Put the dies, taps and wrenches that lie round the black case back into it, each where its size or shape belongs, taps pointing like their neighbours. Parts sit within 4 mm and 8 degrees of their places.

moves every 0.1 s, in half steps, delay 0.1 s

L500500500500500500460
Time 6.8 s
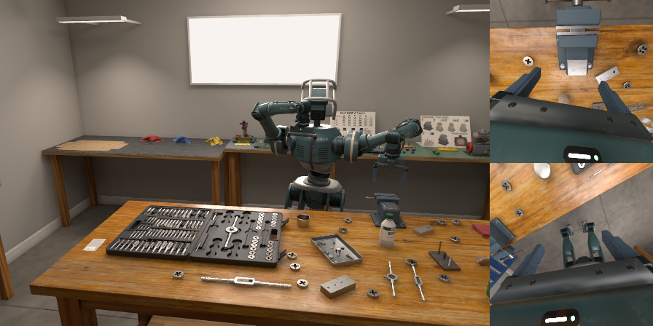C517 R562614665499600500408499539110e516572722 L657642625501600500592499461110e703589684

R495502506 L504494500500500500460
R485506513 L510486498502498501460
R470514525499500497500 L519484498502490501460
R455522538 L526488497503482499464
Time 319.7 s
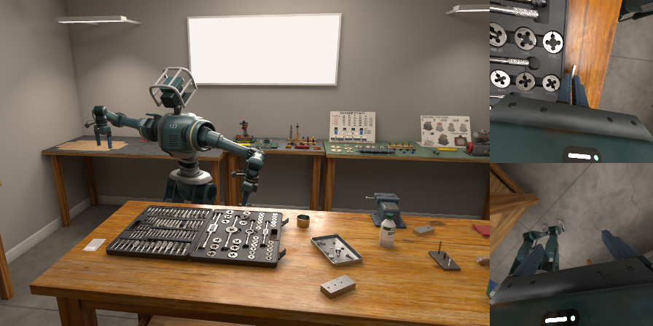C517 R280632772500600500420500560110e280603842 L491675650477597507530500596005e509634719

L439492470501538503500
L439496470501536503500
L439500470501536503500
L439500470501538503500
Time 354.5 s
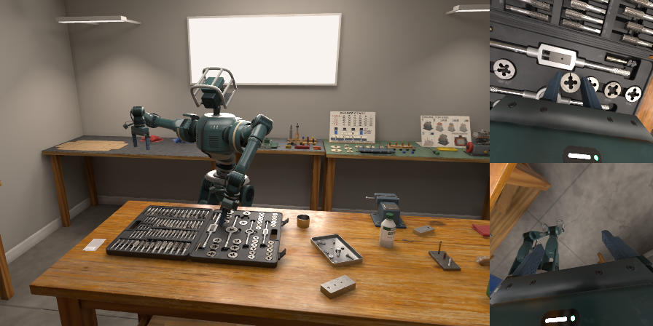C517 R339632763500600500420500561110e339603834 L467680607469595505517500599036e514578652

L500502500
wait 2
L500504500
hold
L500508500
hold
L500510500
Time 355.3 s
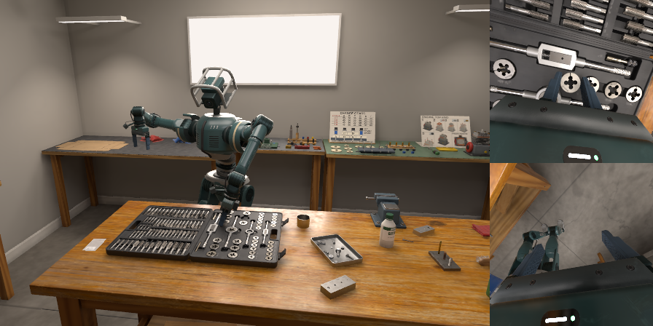C517 R339632763500600500420500561110e339603834 L467680607469595505516500599037e514578652

hold
L500508500
L499510502
L499510502
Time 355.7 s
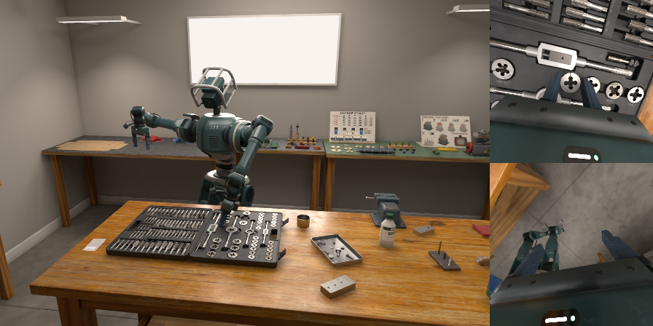C517 R339632763500600500421500561110e339603834 L467681607469595505516500599037e514578652

L499510502
L499512502
L499514502
L499514502
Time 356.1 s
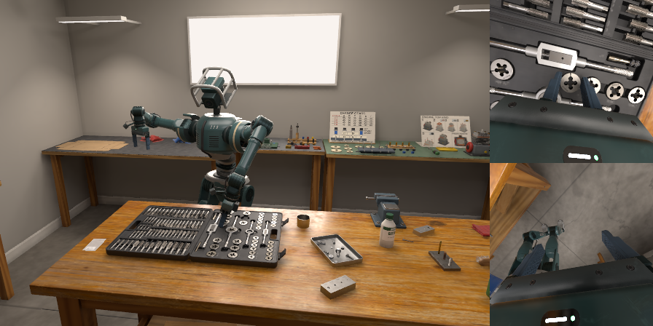C517 R339632764500600500420501561110e339603834 L467681607469595505516500599036e514579652

L499516502
L499518502
L500502500
hold
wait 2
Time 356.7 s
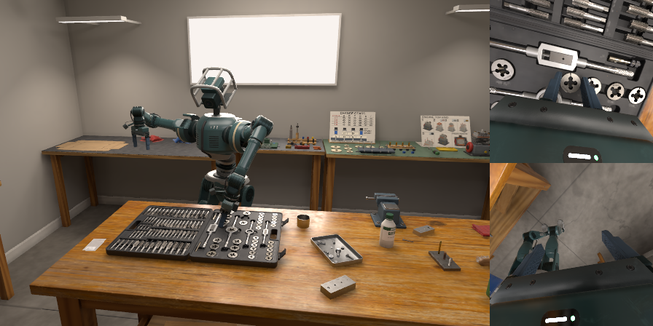C517 R339633763501600500421500561110e339603834 L467681607469595505516500599036e514579652

hold
hold
L501492503
L503480504
L512472512500504500500
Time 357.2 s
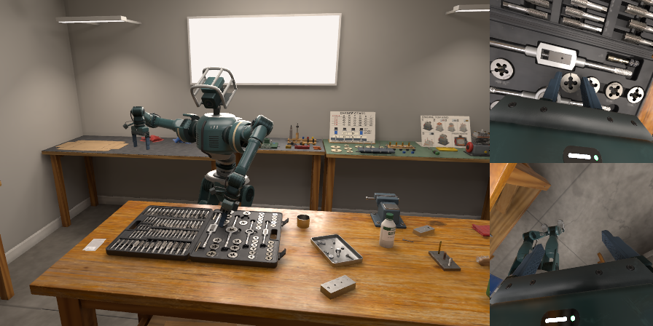C517 R339632763500600500421500561110e339603834 L467680607469595505516500599036e514578652

L524472523500508500500
L530480526500518500500
L529490523501530498500
L525496521501536498500
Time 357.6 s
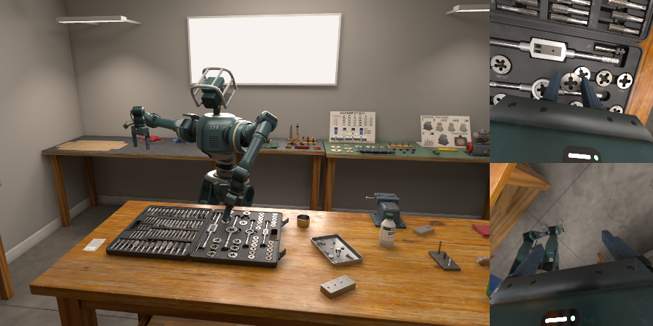C517 R339632763500600500420500561110e339603833 L472675612469595508526500596036e519574656

L525498521500536500500
L526496524500534500500
L528498525500536500500
L527500522502536501500
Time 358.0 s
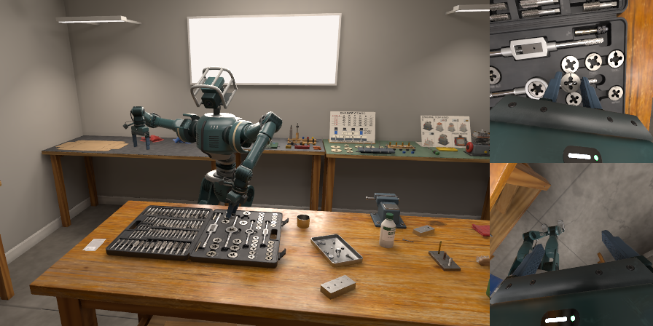C517 R339632763500600500420500561110e339603833 L478674617473595516551500586036e525576657

L527500522502536501500
L527500522500534500500e511498505
L526500524501534498500e508496506
L524500523501534498500e511502505
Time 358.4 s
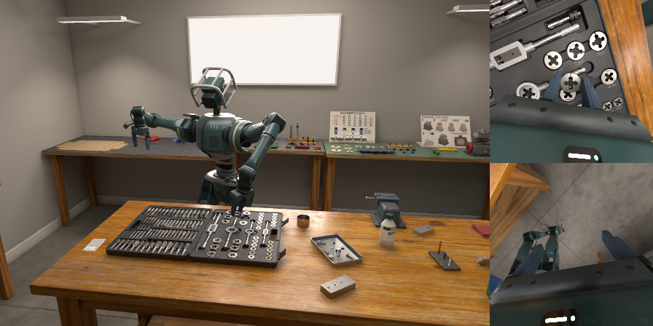C517 R339632763500600500421500561110e339603834 L484674622479595524574500567036e529576659

L525504521500534500500e513504506
L522504520500530500500
L520502519500528500500
L517502515500524500500
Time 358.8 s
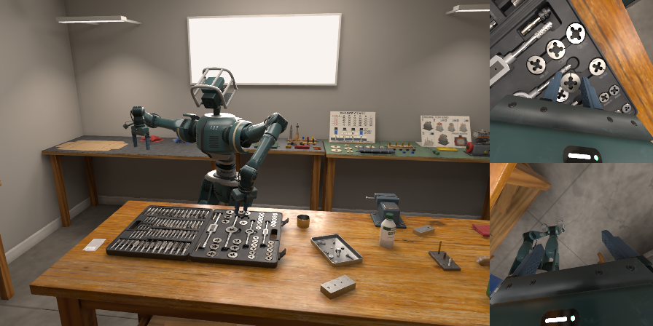C517 R339632763500600500420500561110e339603833 L489675626484595528587500550036e531577660

L514504512500520500500
L514508512500514500500
L513510511500510500500
L508510506500506500500
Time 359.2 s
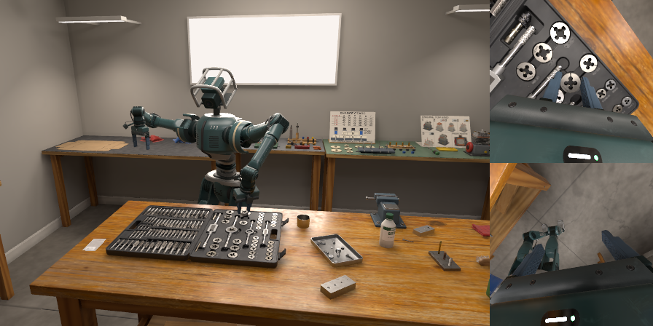C517 R339632763500600500421500561110e339603833 L492676629488595530593500537036e533578661

L503510504
hold
L500502500
hold
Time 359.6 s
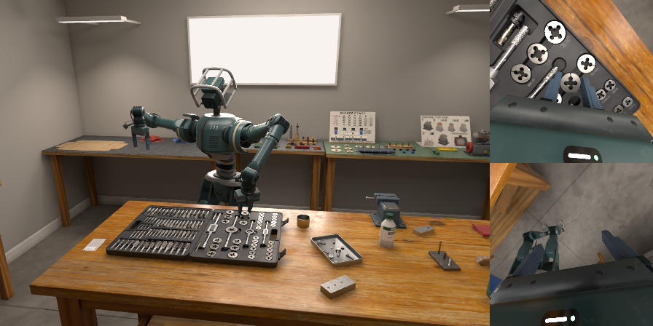C517 R339632763500600500420500561110e339603833 L493678630489595530593500536036e534579661

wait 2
L500508496
L499514493
L501516494
L501514498
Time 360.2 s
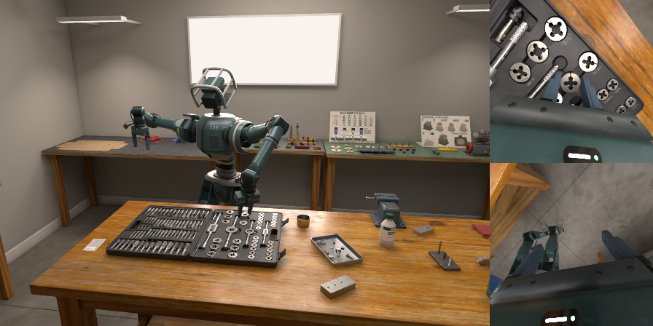C517 R339632763500600500420500561110e339603833 L493680629489595530593500536036e533580660

L500508500
hold
hold
L500500500
L500502500500500500510
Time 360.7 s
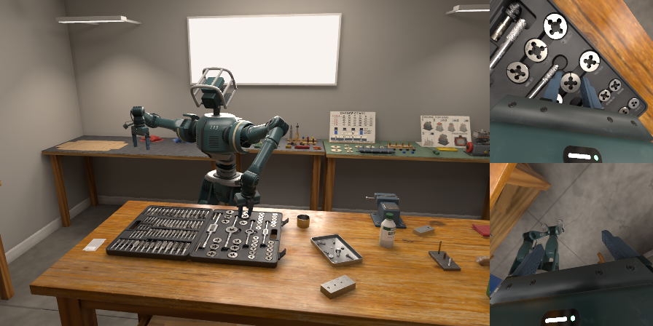C517 R339632763500600500421500561110e339603833 L493682629489595530593500536036e533581659

L500502500500500500509
hold
hold
L500498500
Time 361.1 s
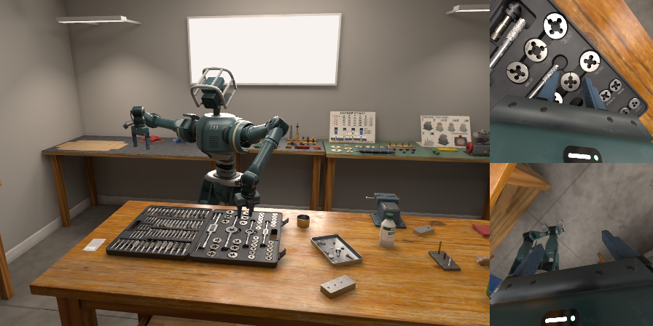C517 R339632763500600500421500561110e339603833 L493682629489595530593500536045e533581659

L500492500
L500486500
L500482500
L500480500
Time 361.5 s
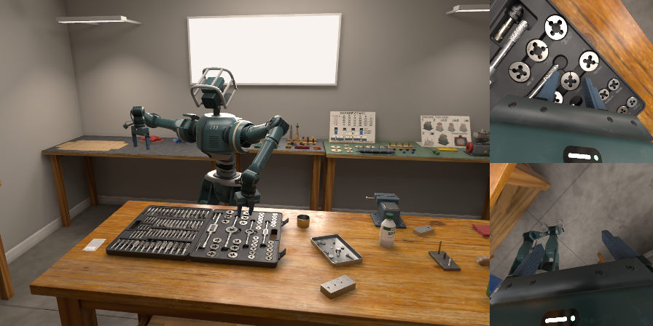C517 R339632763500600500421500561110e339603833 L493680628489595530593500536045e533580659

L500482500
L500490500
L500496500
L500498500
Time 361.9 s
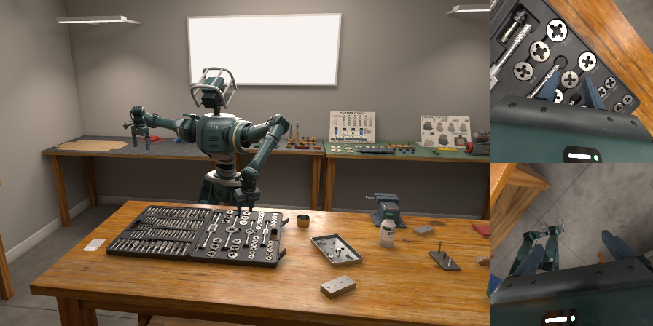C517 R339632763500600500421500561110e339603833 L493677628489595530593500536045e534579661

hold
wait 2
L500492500500500500540
L500480500500500500540
L499464502500500500540
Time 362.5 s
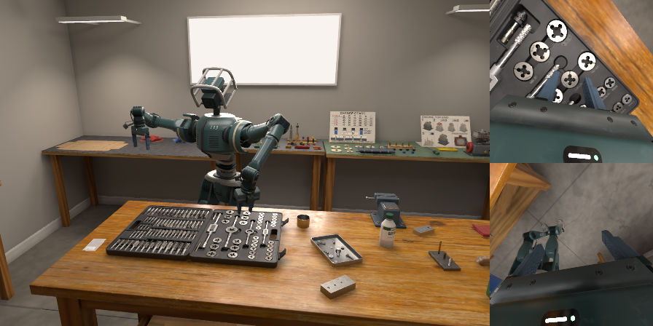C517 R339632763500600500420500561110e339603833 L493675628489595530593500536050e534578661

L499452502500500500536e502472514
L500442500
L500438500
L500444500
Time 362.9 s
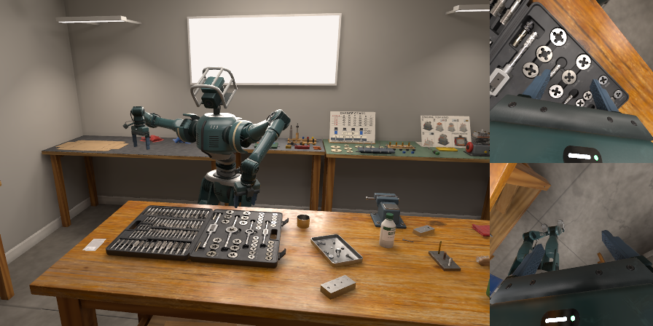C517 R339632763500600500421500561110e339603834 L493666628489595530593500536081e535573664

L500452500
L500462500
L500470500
L500480500
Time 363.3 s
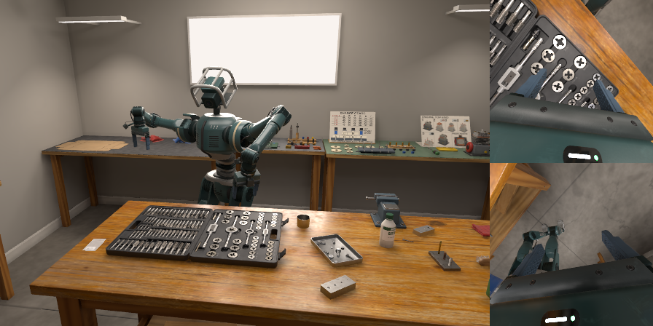C517 R339632763501600500420500561110e339603834 L493655628489595530593500536090e537569668

L500488500
L500494500
hold
hold
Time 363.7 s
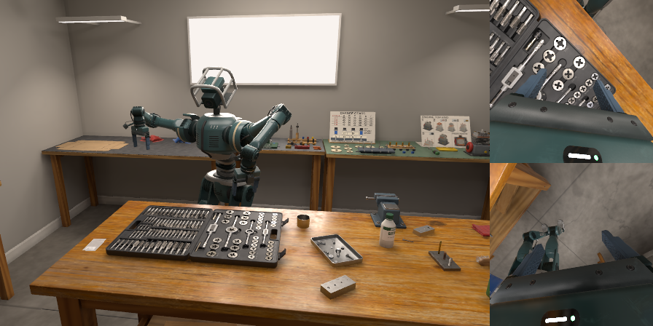C517 R339632763500600500421500561110e339603834 L493652628489595530593500536090e537568669

L500500500
hold
hold
hold
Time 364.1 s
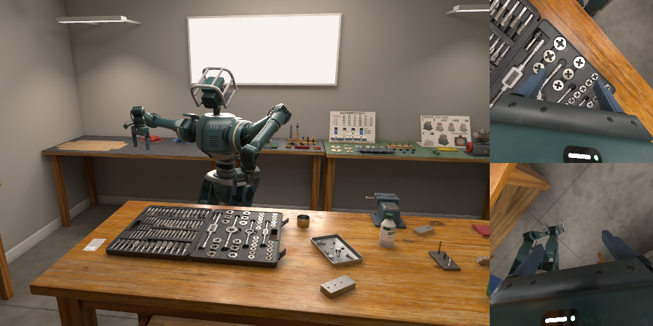C517 R339632763500600500421500561110e339603834 L493652628489595530593500536090e537568669

hold
hold
hold
hold
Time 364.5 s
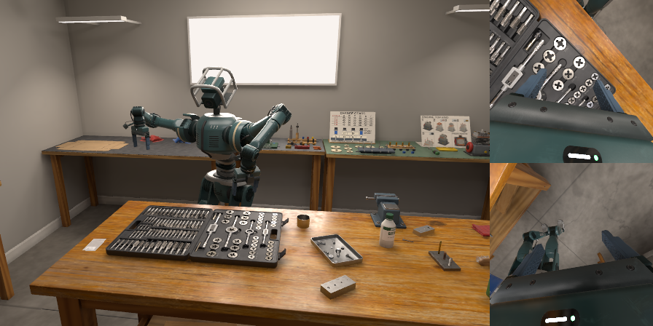C517 R339632763500600500420500561110e339603834 L493652628489595530593500536090e537568669

done
